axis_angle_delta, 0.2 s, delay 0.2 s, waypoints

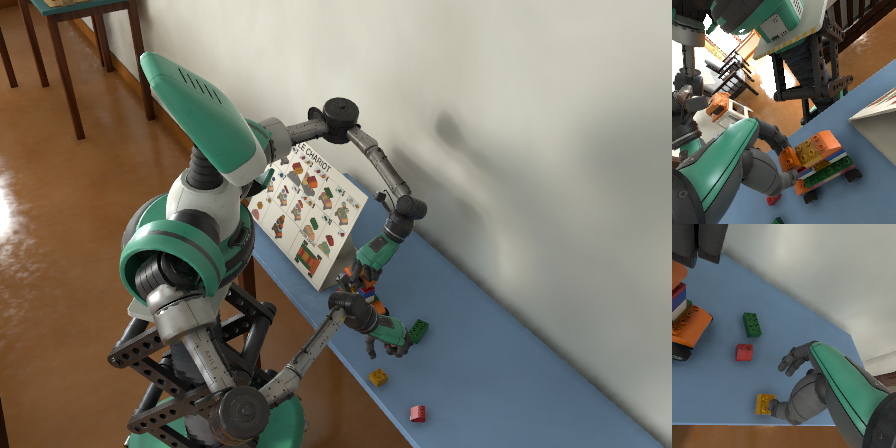R 462 -40 80, 0 -1 -100, 90 43 0, 44, tips 15 17 124, 23 76 126, 6 76 125, -10 40 66, -21 39 59. L 387 141 131, 0 0 -100, 73 69 0, 27, tips 16 -25 124, 23 -68 125, 6 -67 125, -10 -42 56, -22 -42 51. Base. Camera 518 -1072 1285, -14 77 -63, 98 20 3

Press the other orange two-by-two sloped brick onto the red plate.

right position: 0.0 0.0 0.0; rotation: 0.84 0.53 -0.16 0.4; gripper: 4.4; thumb: 0.0 0.0 0.0; index: 0.0 0.0 0.0; middle: 0.0 0.0 0.0; ring: 0.0 0.0 0.0; little: 0.0 0.0 0.0
left position: -0.1 0.0 -0.2; rotation: -0.69 0.20 -0.69 0.4; gripper: 1.2; thumb: 0.0 -1.1 -0.3; index: -0.1 0.5 -0.1; middle: 0.0 0.6 -0.2; ring: 0.0 0.0 0.0; little: 0.1 0.2 0.1
base: 0.0 0.0 -0.1
